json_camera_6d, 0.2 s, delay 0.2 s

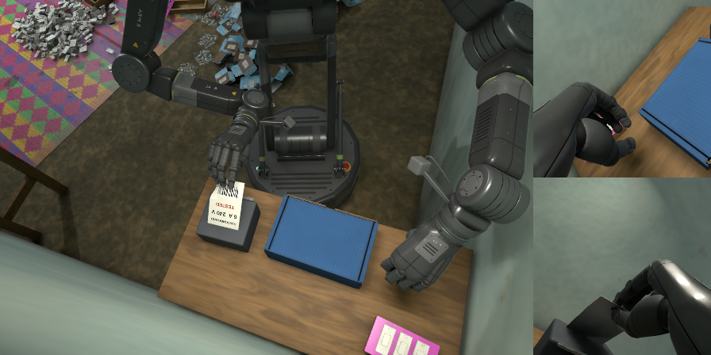R -83 11 808, -21 98 1, -23 -4 -97, 0, tips 15 42 124, 22 52 126, 4 53 125, -13 48 120, -28 49 109. L 243 154 678, 2 36 93, 70 -67 24, 13, tips 15 -33 125, 21 -61 125, 4 -61 125, -13 -62 122, -28 -64 109. Base. Camera 865, -13 -41 -90
{"right": {"position": [-0.083, 0.011, 0.808], "rotation": [0.951, 0.209, -0.230, -0.226, -0.043, -0.973], "gripper": 0.000, "thumb": [0.015, 0.042, 0.124], "index": [0.022, 0.052, 0.126], "middle": [0.004, 0.053, 0.125], "ring": [-0.013, 0.048, 0.120], "little": [-0.028, 0.049, 0.109]}, "left": {"position": [0.243, 0.154, 0.678], "rotation": [-0.714, -0.649, 0.262, 0.700, -0.672, 0.242], "gripper": 0.013, "thumb": [0.015, -0.033, 0.125], "index": [0.021, -0.061, 0.125], "middle": [0.004, -0.061, 0.125], "ring": [-0.013, -0.062, 0.122], "little": [-0.028, -0.064, 0.109]}, "base": [0.000, 0.000, 0.000]}

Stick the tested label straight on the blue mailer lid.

{"right": {"position": [-0.037, 0.017, 0.764], "rotation": [0.946, 0.226, -0.233, -0.228, -0.050, -0.972], "gripper": 0.000, "thumb": [0.016, 0.054, 0.120], "index": [0.020, 0.043, 0.122], "middle": [0.004, 0.050, 0.124], "ring": [-0.012, 0.048, 0.121], "little": [-0.028, 0.049, 0.109]}, "left": {"position": [0.243, 0.153, 0.678], "rotation": [-0.714, -0.649, 0.262, 0.700, -0.672, 0.242], "gripper": 0.013, "thumb": [0.015, -0.033, 0.125], "index": [0.021, -0.061, 0.125], "middle": [0.004, -0.061, 0.125], "ring": [-0.013, -0.062, 0.122], "little": [-0.027, -0.064, 0.109]}, "base": [0.000, 0.000, 0.000]}
